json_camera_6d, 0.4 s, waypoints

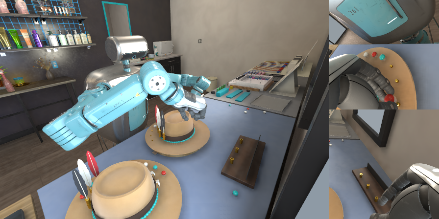R 94 29 518, 8 63 77, 100 -3 -8, 9, tips 16 30 124, 16 64 125, 7 44 74. L 134 30 953, 6 90 44, 96 -18 23, 10, tips 15 -34 124, 24 -59 125, 7 -59 125. Base. Camera 1320, -6 -90 -44
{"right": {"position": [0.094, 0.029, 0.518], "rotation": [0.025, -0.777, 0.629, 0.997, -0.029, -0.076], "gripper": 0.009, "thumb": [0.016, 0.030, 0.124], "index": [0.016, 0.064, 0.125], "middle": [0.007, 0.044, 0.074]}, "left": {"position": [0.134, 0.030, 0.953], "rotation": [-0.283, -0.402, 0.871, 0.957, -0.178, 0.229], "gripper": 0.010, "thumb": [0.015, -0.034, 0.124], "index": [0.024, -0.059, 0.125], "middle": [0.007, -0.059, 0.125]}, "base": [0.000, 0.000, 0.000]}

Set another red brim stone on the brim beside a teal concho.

{"right": {"position": [0.095, 0.029, 0.517], "rotation": [0.031, -0.779, 0.626, 0.997, -0.020, -0.074], "gripper": 0.009, "thumb": [0.015, 0.030, 0.124], "index": [0.015, 0.063, 0.124], "middle": [0.007, 0.044, 0.074]}, "left": {"position": [0.135, 0.046, 0.961], "rotation": [-0.284, -0.402, 0.870, 0.957, -0.178, 0.230], "gripper": 0.000, "thumb": [0.015, -0.046, 0.120], "index": [0.022, -0.053, 0.123], "middle": [0.006, -0.053, 0.122]}, "base": [0.000, 0.000, 0.000]}
